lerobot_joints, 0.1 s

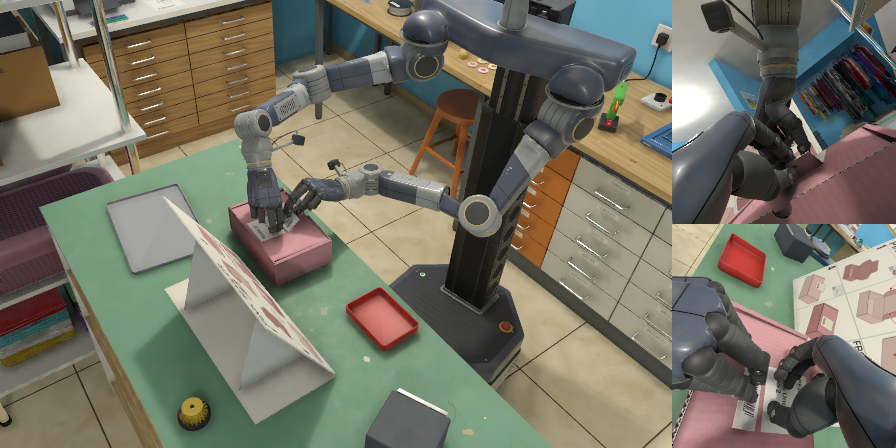R joints 38 76 -72 56 96 -70 -48, 628 -212 88, 0 0 -100, 52 85 1, 23, tips 16 28 123, 24 67 125, 6 64 124, -10 40 63, -21 39 57. L joints -19 49 -72 62 -53 -65 99, 578 -206 95, 83 -19 -53, -51 12 -85, 0, tips 15 -40 124, 23 -51 126, 6 -52 126, -10 -42 56, -22 -42 51. Torso joints 570. Base. Camera 1341 625 1068, -56 -49 -67, -68 73 3
{"right_j1.pos": 38.5, "right_j2.pos": 76.5, "right_j3.pos": -72.1, "right_j4.pos": 55.6, "right_j5.pos": 95.6, "right_j6.pos": -70.3, "right_j7.pos": -48.1, "right_grip.pos": 24, "right_thumb_x.pos": 15.6, "right_thumb_y.pos": 27.9, "right_thumb_z.pos": 123.4, "right_index_x.pos": 23.9, "right_index_y.pos": 67.1, "right_index_z.pos": 124.7, "right_middle_x.pos": 6.4, "right_middle_y.pos": 63.9, "right_middle_z.pos": 123.8, "right_ring_x.pos": -9.7, "right_ring_y.pos": 40.1, "right_ring_z.pos": 63.4, "right_little_x.pos": -20.9, "right_little_y.pos": 39.1, "right_little_z.pos": 57.2, "left_j1.pos": -18.8, "left_j2.pos": 48.6, "left_j3.pos": -72.2, "left_j4.pos": 62.1, "left_j5.pos": -52.9, "left_j6.pos": -64.6, "left_j7.pos": 99.5, "left_grip.pos": 0, "left_thumb_x.pos": 14.8, "left_thumb_y.pos": -40.1, "left_thumb_z.pos": 123.9, "left_index_x.pos": 23.3, "left_index_y.pos": -51.3, "left_index_z.pos": 125.7, "left_middle_x.pos": 6.3, "left_middle_y.pos": -51.5, "left_middle_z.pos": 125.7, "left_ring_x.pos": -10.4, "left_ring_y.pos": -42.2, "left_ring_z.pos": 55.8, "left_little_x.pos": -22.2, "left_little_y.pos": -42.3, "left_little_z.pos": 50.8, "t1.pos": 569.6, "forward.pos": 0.0, "left.pos": 0.0, "turn_left.pos": 0.0}

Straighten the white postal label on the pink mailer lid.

{"right_j1.pos": 38.3, "right_j2.pos": 75.5, "right_j3.pos": -72.6, "right_j4.pos": 54.9, "right_j5.pos": 95.2, "right_j6.pos": -69.8, "right_j7.pos": -49.0, "right_grip.pos": 16, "right_thumb_x.pos": 15.6, "right_thumb_y.pos": 33.0, "right_thumb_z.pos": 122.9, "right_index_x.pos": 23.5, "right_index_y.pos": 63.7, "right_index_z.pos": 124.2, "right_middle_x.pos": 6.5, "right_middle_y.pos": 63.4, "right_middle_z.pos": 123.6, "right_ring_x.pos": -9.7, "right_ring_y.pos": 40.1, "right_ring_z.pos": 60.4, "right_little_x.pos": -20.0, "right_little_y.pos": 39.1, "right_little_z.pos": 55.1, "left_j1.pos": -18.7, "left_j2.pos": 48.8, "left_j3.pos": -71.9, "left_j4.pos": 62.5, "left_j5.pos": -52.5, "left_j6.pos": -64.6, "left_j7.pos": 98.9, "left_grip.pos": 0, "left_thumb_x.pos": 14.9, "left_thumb_y.pos": -38.6, "left_thumb_z.pos": 123.9, "left_index_x.pos": 23.3, "left_index_y.pos": -53.8, "left_index_z.pos": 125.7, "left_middle_x.pos": 6.4, "left_middle_y.pos": -54.0, "left_middle_z.pos": 125.6, "left_ring_x.pos": -10.6, "left_ring_y.pos": -42.4, "left_ring_z.pos": 55.7, "left_little_x.pos": -21.8, "left_little_y.pos": -42.3, "left_little_z.pos": 50.7, "t1.pos": 568.9, "forward.pos": 0.0, "left.pos": 0.1, "turn_left.pos": 0.0}
